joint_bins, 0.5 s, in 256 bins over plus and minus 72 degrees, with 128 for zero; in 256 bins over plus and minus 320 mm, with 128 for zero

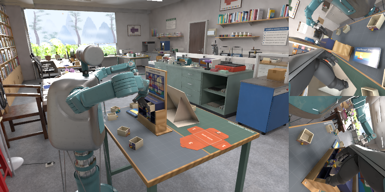R joints 127 39 -115 120 117 -31 -52, 430 -38 203, 40 14 -91, -34 94 0, 68, tips 15 5 125, 21 88 125, 4 88 126. L joints 93 86 -73 95 125 -77 -88, 448 423 214, 35 1 -94, -1 100 0, 68, tips 15 -5 124, 21 -88 125, 4 -88 125. Torso joints 284. Base. Camera 279 -1113 628, 13 94 -30, 99 -14 -3

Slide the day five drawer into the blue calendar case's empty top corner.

120 124 134 112 136 121 114 181 128 128 128 128 128 128 128 128 128 128 128 128 128 128 128 128 183 128 128 128 128 128 128 128 128 128 128 128 128 128
